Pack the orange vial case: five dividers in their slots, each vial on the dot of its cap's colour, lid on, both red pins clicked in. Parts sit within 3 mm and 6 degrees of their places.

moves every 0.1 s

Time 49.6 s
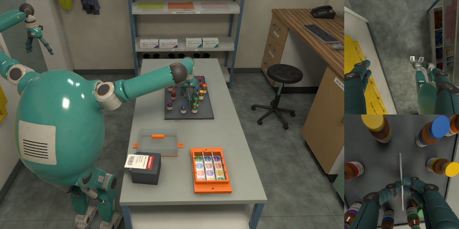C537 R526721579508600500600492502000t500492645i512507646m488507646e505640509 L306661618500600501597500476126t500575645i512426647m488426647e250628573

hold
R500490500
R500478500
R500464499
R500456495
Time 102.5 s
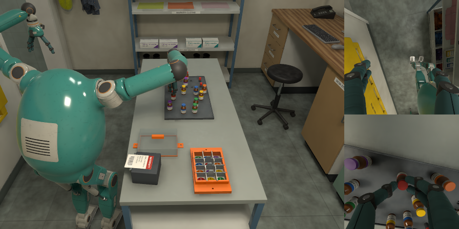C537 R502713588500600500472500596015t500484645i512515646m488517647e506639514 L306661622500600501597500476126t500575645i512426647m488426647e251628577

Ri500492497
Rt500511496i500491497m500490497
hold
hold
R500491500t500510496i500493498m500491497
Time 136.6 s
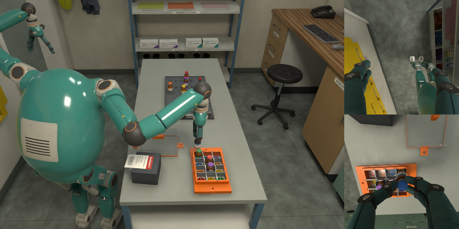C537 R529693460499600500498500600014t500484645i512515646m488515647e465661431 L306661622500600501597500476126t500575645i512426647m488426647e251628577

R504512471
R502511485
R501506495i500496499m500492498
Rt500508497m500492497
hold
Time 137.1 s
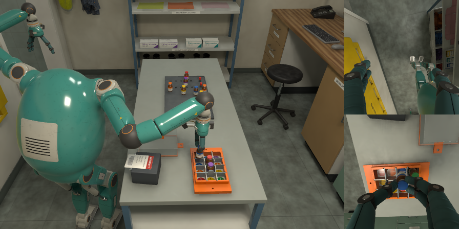C537 R530697452499600499498501600014t500484645i512515646m488515647e463662430 L306661622500600501597500476126t500575645i512426647m488426647e251628577

hold
hold
R501508499501501500500
R502517499503501499500
R502524499503500499500
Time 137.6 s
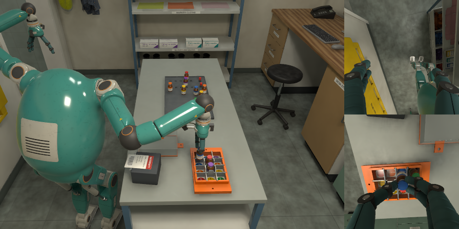C537 R530701452500600501499499600013t500484645i512515646m488515646e462665430 L306661622500600501597500476126t500575645i512426647m488426647e251628577

R502527499502500500500
R501525499
R500520500501500500500
R500514500
R500509500
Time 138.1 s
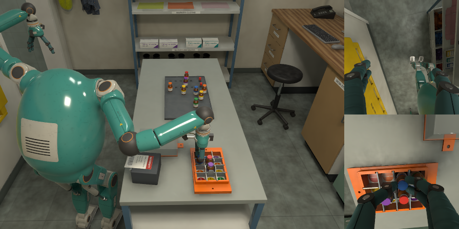C537 R531712452499600504499496600013t500484645i512515646m488515646e461672430 L306661622500600501597500476126t500575645i512426647m488426647e251628577

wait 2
Ri500495498m500491497
Ri500496498m500492497
Rt500506498i500497499m500494498
Rt500502499i500499500m500498499
Rt500499500i500501500m500501500
Rt500498500i500502500m500502500
Rt500497500i500504500m500503500
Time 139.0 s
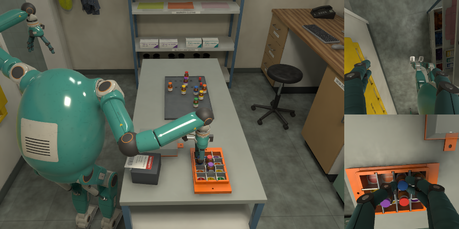C537 R531713452500600504499496600016t500483645i512516646m488517647e461672430 L306661622500600501597500476126t500575645i512426647m488426647e251628577

Rt500496500i500505500m500504500
hold
Rt500497500m500503500
hold
Ri500501501
R500498500t500499501
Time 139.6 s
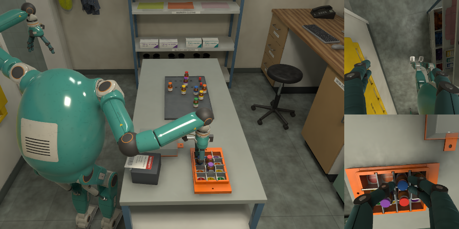C537 R531713452500600504499496600026t500478645i512521646m488522647e461672430 L306661622500600501597500476126t500575645i512426647m488426647e251628577

R500491500
R499482503
R496475515
R494474530
R491482543
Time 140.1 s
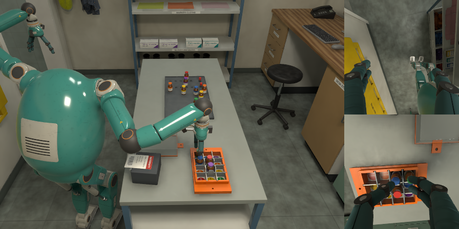C537 R529704458500600503499497600027t500477646i512522647m488522647e463667430 L306661622500600501597500476126t500575645i512426647m488426647e251628577

R490492550
R489498553
R489500553500500500500
R489501553
R489500553500500501500
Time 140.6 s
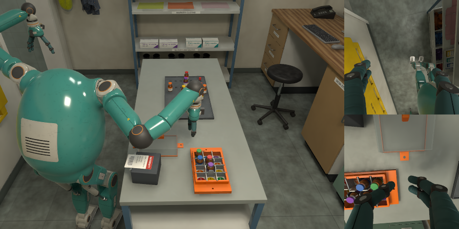C537 R523702486500600503499497600027t500477646i512522647m488522647e472666435 L306661622500600501597500476126t500575645i512426647m488426647e251628577

R489500553
R489500553500500500500
R489500553
R489500553
R489500553500500500500
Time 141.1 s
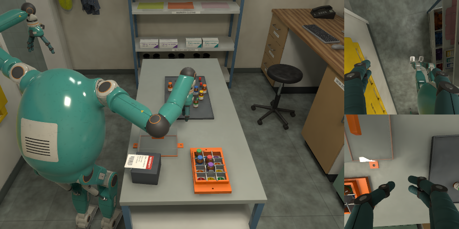C537 R517702515500600502499498600027t500477646i512522647m488522647e488663448 L306661622500600501597500476126t500575645i512426647m488426647e251628577

R489500553
R489500554
R489500553
R489500553500499501500
R489500553
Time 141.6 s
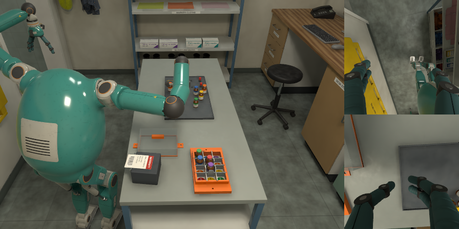C537 R512702541500600501499499600027t500477646i512522647m488522647e502655470 L306661622500600501597500476126t500575645i512426647m488426647e251628577

R489500553500500500500
R489500552
R489500553
R488500553
R489500553500500500500
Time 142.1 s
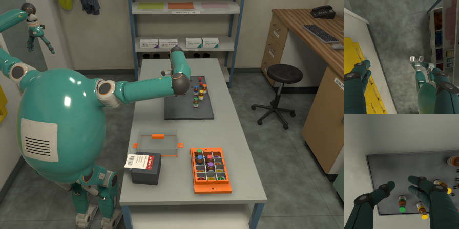C537 R505702572500600500499500600027t500477646i512522647m488522647e507644497 L306661622500600501597500476126t500575645i512426647m488426647e251628577

R489500553
R488500553
R488501552e487486552
R489503552e484491553
R490505550500500500500e482496551
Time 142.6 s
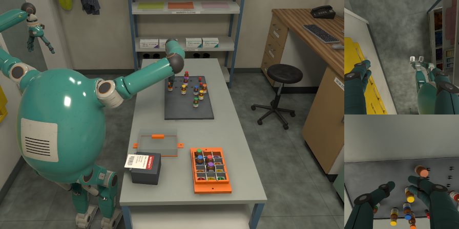C537 R499703600500600499499500600027t500477646i512522647m488522647e501634527 L306661622500600501597500476126t500575645i512426647m488426647e251628577

R492509538e485501540
R494512524e490503525
R498508511e496503511
R500503503
hold
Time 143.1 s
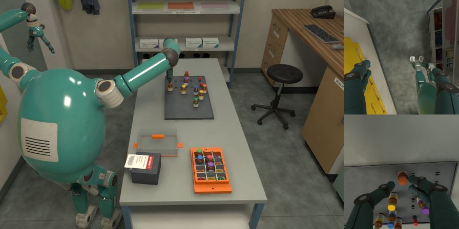C537 R497706612500600499499501600027t500477646i512522647m488522647e496635539 L306661622500600501597500476126t500575645i512426647m488426647e251628577

hold
R501507501
R502514501
R502516501
R501512500501499500500
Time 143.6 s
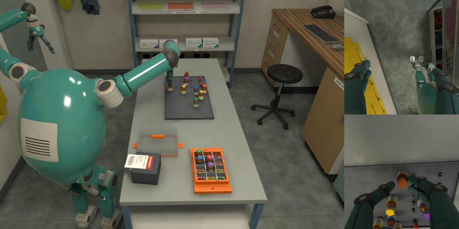C537 R497711613500600500499500600027t500477646i512522647m488522647e496637540 L306661622500600501597500476126t500575645i512426647m488426647e251628577

R500507500
R500502500500500500500
hold
hold
Rt500506500i500494500m500495500
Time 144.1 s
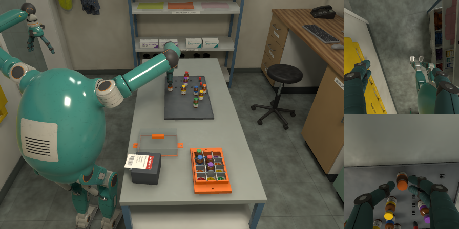C537 R497713613500600500498500600027t500477646i512522647m488522647e497637540 L306661622500600501597500476126t500575645i512426647m488426647e251628577

R500500499
Rt500506500i500494500m500495500
R500500500t500502499i500498499m500499499
Rt500506497i500495498m500496498
Rt500511496i500492497m500492498
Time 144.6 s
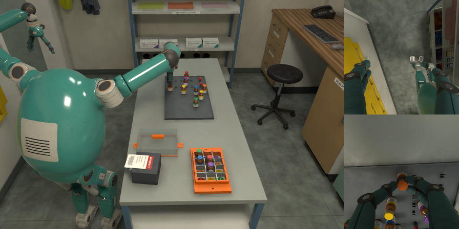C537 R497713613500600500498500600016t500484645i512516646m488517646e497637540 L306661622500600501597500476126t500575645i512426647m488426647e251628577

Rt500512495i500491497m500491497
Rt500512496i500491497m500491498
Ri500491497m500490497
hold
Rt500510496m500491497
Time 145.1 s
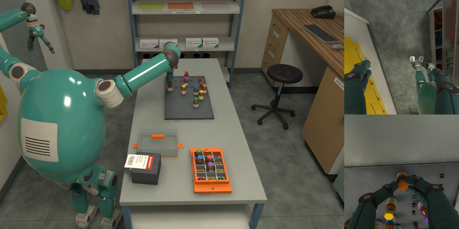C537 R497713613500600500498500600013t500485645i512515646m488516646e497637540 L306661622500600501597500476126t500575645i512426647m488426647e251628577

R500495500t500508497i500493498m500493498
R500486500t500507497i500494498
R500473499m500494498
R500461497t500506498i500495498
R502459487t500506498m500495498
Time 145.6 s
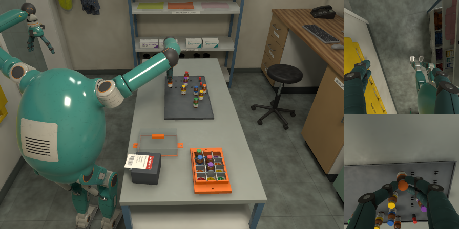C537 R497702612500600500498500600013t500485645i512515646m488516647e496634538 L306661622500600501597500476126t500575645i512426647m488426647e251628577

R506467471
R509480457
R510492450
R511499448
R511500448
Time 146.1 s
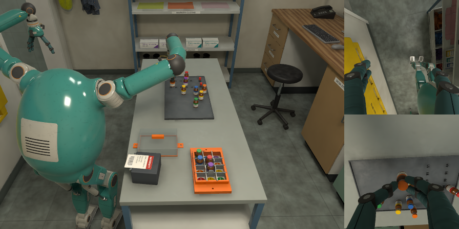C537 R502693590500600501498499600014t500485645i512515646m488516646e504635515 L306661622500600501597500476126t500575645i512426647m488426647e251628577

R510500448
R510500448
R510500448e503524453
R511500448e498521452
R511501447e495524454
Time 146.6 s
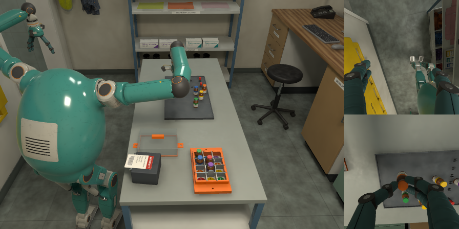C537 R507693562500600501498499600014t500485645i512515646m488516646e507648488 L306661622500600501597500476126t500575645i512426647m488426647e251628577

R510501448e492526456
R510500449e488520458
R510500448e483511457
R510500448e478501456
R510500448e476502459
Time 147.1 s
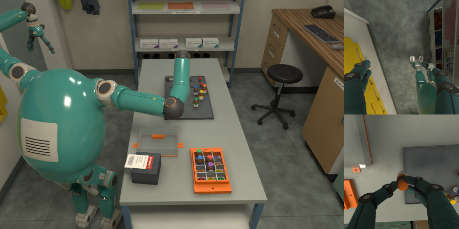C537 R513693534500600501498499600014t500485645i512515646m488516646e499657464 L306661622500600501597500476126t500575645i512426647m488426647e251628577

R510500448499500500500e475509462
R510500448e474511465
R510500448e471500467
R510500448e469497468
R510500448e470503472
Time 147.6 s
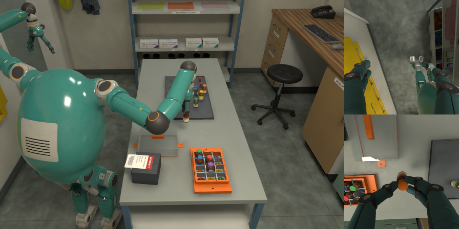C537 R518693506499600500498500600014t500485645i512515646m488516646e484659444 L306661622500600501597500476126t500575645i512426647m488426647e251628577

R510500449e473507477
R511500449e475507481
R511500448e475504483
R510500448
R509500448
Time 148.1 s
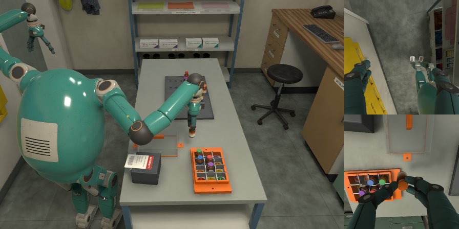C537 R524693478499600500498500600014t500485645i512515646m488516646e470662434 L306661622500600501597500476126t500575645i512426647m488426647e251628577

R510500449
R510500449
R510501449
R510504449
R509508457
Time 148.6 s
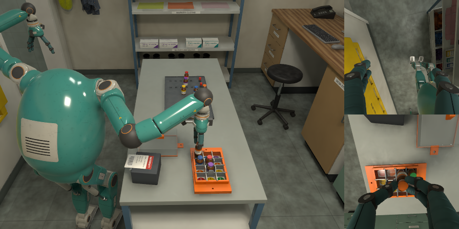C537 R529694450499600500498500600014t500485645i512515646m488516646e462662430 L306661622500600501597500476126t500575645i512426647m488426647e251628577

R506512470
R503511484
R501506494
hold
hold
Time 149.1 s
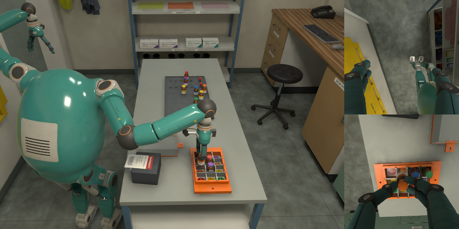C537 R530698441499600500498500600014t500485645i512515646m488516646e461663429 L306661622500600501597500476126t500575645i512426647m488426647e251628577

hold
hold
R500508500500500499500
R500517500501501499500
R501524500502501499500m500494498
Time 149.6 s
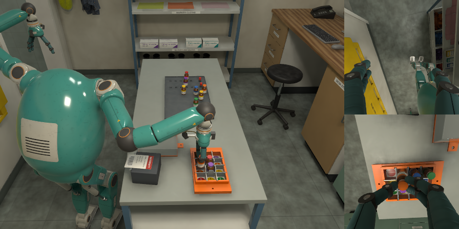C537 R531702441500600500499500600014t500485645i512515646m488516646e460665429 L306661622500600501597500476126t500575645i512426647m488426647e251628577

R501527500501500499500
R500525499
R500519500
R500513500
R500509500
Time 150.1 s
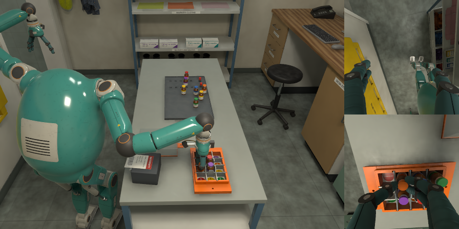C537 R531713441501600501499499600014t500485645i512515646m488516646e458672429 L306661622500600501597500476126t500575645i512426647m488426647e251628577

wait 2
R500501500t500505498i500497499m500495498
Rt500502500i500499500m500498500
Rt500499500i500501500m500501500
Rt500498500i500502500m500502500
Rt500497500i500503500m500504500
Rt500496500i500504500m500505500
Rt500495500i500505500m500505500
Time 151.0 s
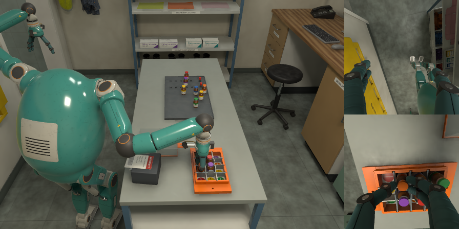C537 R531714441501600501499499600021t500481646i512518646m488520646e458672429 L306661622500600501597500476126t500575645i512426647m488426647e251628577

Rm500502500
hold
hold
hold
hold
R500498500
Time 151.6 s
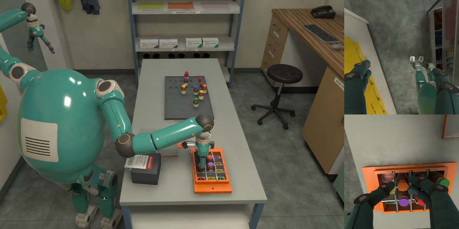C537 R531714441501600501499499600027t500477646i512522646m488522646e458672429 L306661622500600501597500476126t500575645i512426647m488426647e251628577

R500491500
R500483502
R501475514
R503473528
R504481541500501500500
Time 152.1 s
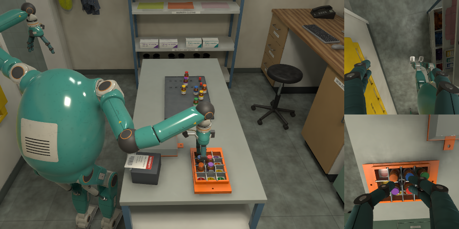C537 R531703449501600501499499600027t500477646i512522646m488522646e461667430 L306661622500600501597500476126t500575645i512426647m488426647e251628577

R505491549500502500500e521501510
R505498551500503501500
R505500552501503501500
R505500553501503500500e524491514
R505500553500503500500e524483515
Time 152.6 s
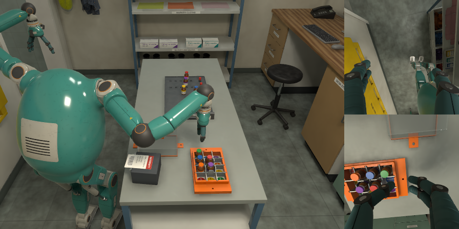C537 R534702477501600501504499600027t500477646i512522646m488522646e473666436 L306661622500600501597500476126t500575645i512426647m488426647e251628577

R505500552500503500500e524486517
R505500552500503500500
R505500552501503500500
R505499553501503500500
R505500552500503500500
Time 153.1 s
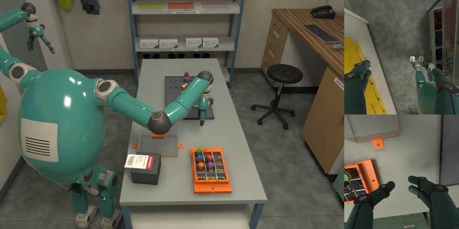C537 R537702506501600500510500599027t500477646i512522646m488522646e488661448 L306661622500600501597500476126t500575645i512426647m488426647e251628577

R505500553500503500500
R505500553501503501500
R505499552501503501500
R505499552500503500500
R505500552500503500500e518484540
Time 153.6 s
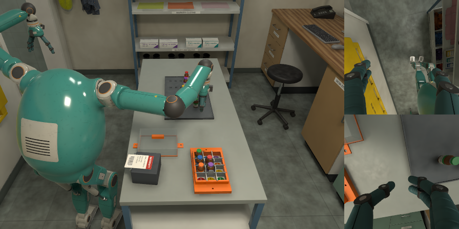C537 R539702534500600500516500599027t500477646i512522646m488522646e501656468 L306661622500600501597500476126t500575645i512426647m488426647e251628577

R505500552500503500500
R505500552501503500500
R505500553501503500500
R505499553500503500500
R505500552500503499500
